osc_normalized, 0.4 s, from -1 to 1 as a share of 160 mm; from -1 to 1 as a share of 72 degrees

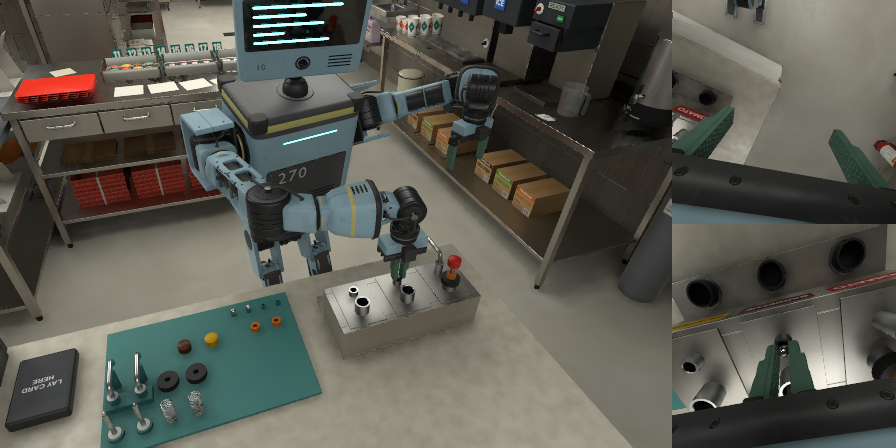R 493 34 137, 0 0 -100, 22 97 0, 12. L 342 383 296, 0 0 -100, 0 100 0, 110. Base. Camera 1089 -547 906, -67 44 -60, 54 84 2

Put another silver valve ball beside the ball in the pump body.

[0.000, 0.000, -0.018, 0.000, 0.000, 0.000, 1.00, 0.000, 0.000, 0.000, 0.000, 0.000, 0.000, -1.00, 0.000, 0.000, 0.000]
